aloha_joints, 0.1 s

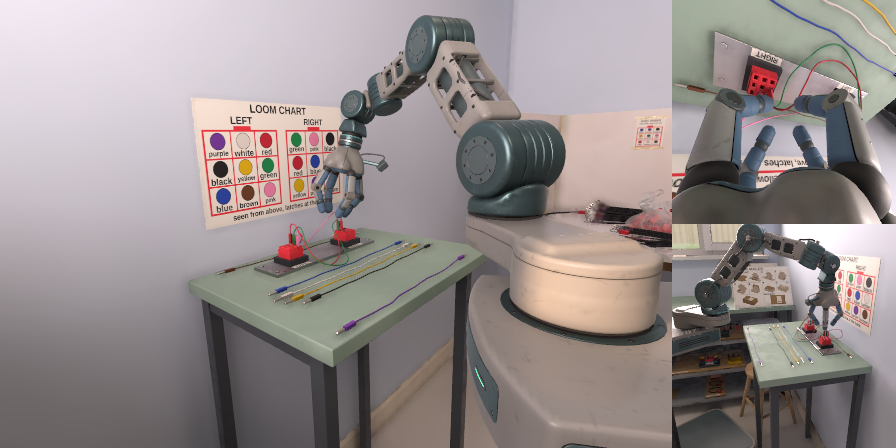R joints 73 -17 34 81 -36 60 -62, 450 -461 957, 24 15 -96, 76 59 29, 44, tips 0 -32 157, 31 0 158, 0 32 157, -31 0 157. Torso joints 578. Base. Camera 239 434 1120, 22 -95 -22, -98 -22 -4
[1.282, -0.296, 0.589, 1.411, -0.620, 1.051, -1.089, 0.28, 0.000, -0.032, 0.157, 0.031, 0.000, 0.158, 0.000, 0.032, 0.157, -0.031, 0.000, 0.157, 0.578, 0.000, 0.000, 0.000]

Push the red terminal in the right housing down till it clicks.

[1.263, -0.265, 0.614, 1.383, -0.680, 1.059, -1.008, 0.28, 0.000, -0.032, 0.157, 0.032, 0.000, 0.158, 0.000, 0.032, 0.157, -0.032, 0.000, 0.157, 0.578, 0.000, 0.000, 0.000]
